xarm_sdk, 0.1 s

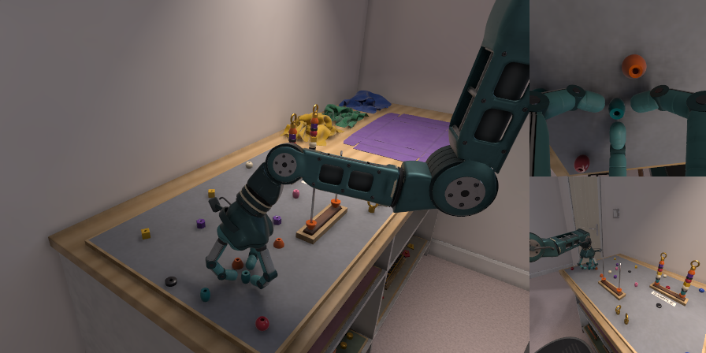R 399 172 21, 0 -1 -100, -65 -76 1, 32, tips 0 -24 136, 21 12 136, -21 12 136. Base. Camera 45 607 510, 53 -73 -44, -80 -59 2
arm.set_servo_cartesian([398.6, 171.8, 21.1, 179.7, -0.1, -40.2])
arm.set_gripper_position(183)
arm.move_thumb(0.0, -24.2, 136.5)
arm.move_index(20.9, 12.0, 136.1)
arm.move_middle(-21.1, 12.2, 136.2)
base.move(0.0, 0.0, 0.0)

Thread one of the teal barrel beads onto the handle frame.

arm.set_servo_cartesian([398.9, 172.0, 12.1, 179.9, -0.2, -40.2])
arm.set_gripper_position(182)
arm.move_thumb(0.0, -24.1, 136.5)
arm.move_index(21.0, 12.0, 136.0)
arm.move_middle(-20.2, 11.9, 136.1)
base.move(0.1, 0.0, 0.0)
